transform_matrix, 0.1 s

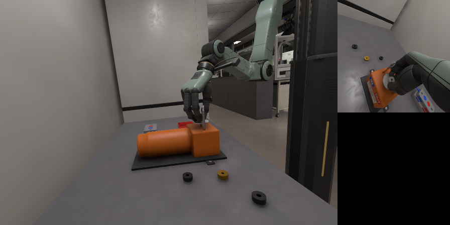R 430 428 135, 0 0 -100, 58 82 0, 15, tips 20 38 149, 31 74 150, 8 72 150, -13 52 67. Camera 391 964 260, 27 -94 -19, -96 -26 -10
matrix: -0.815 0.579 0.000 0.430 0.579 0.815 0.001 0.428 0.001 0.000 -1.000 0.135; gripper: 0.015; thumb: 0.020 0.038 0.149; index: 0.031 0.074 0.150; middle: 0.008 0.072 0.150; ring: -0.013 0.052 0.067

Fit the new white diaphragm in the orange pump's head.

matrix: -0.815 0.579 0.001 0.431 0.579 0.815 0.002 0.428 0.000 0.002 -1.000 0.124; gripper: 0.000; thumb: 0.021 0.047 0.147; index: 0.030 0.070 0.149; middle: 0.009 0.069 0.148
